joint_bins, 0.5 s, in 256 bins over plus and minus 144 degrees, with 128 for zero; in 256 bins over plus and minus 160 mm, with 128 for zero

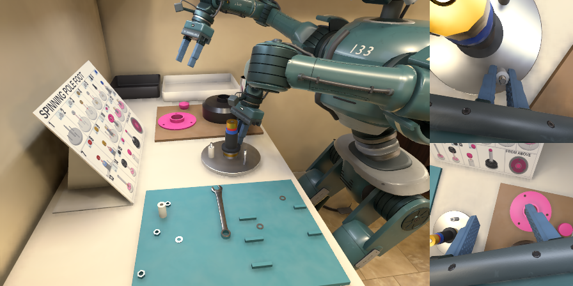R joints 132 71 -114 112 -79 71 15, 476 -300 266, 46 21 -86, 42 -91 0, 71. L joints 97 -21 -109 89 -97 80 132, 325 -152 38, 30 10 -95, 33 -94 0, 16. Torso joints 358. Base. Camera 517 580 477, -14 -85 -52, -99 16 0

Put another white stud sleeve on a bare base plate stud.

128 128 128 128 128 128 128 165 128 128 128 128 128 128 128 71 129 128 128 128
